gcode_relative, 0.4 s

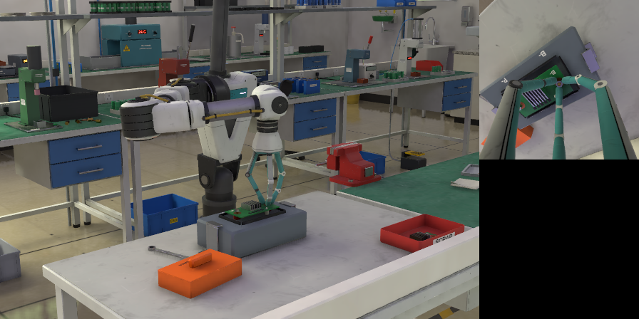R 403 -210 109, 0 0 -100, 93 36 0, 12, tips 0 -12 200, 11 7 199, -11 6 200. Base. Camera 1605 -1598 671, -67 71 -23, 73 68 -1

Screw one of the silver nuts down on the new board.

G91 G1 X0.0 Y0.0 Z0.3 A0.0 B0.0 C-22.2 S0.0
M100 (thumb) 0.0 5.6 -1.4
M100 (index) -5.1 -3.2 -1.6
M100 (middle) 6.1 -2.9 -1.3
